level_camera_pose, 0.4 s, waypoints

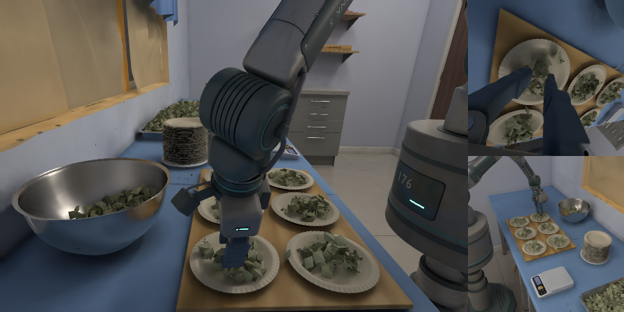R 2 278 365, -5 93 37, -13 -37 92, 26. Base. Camera 342, 1 33 94, 100 -3 0
R500569341495593537487463592026 B500500500

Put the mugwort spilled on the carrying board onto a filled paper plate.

R500568343495593536487463592026
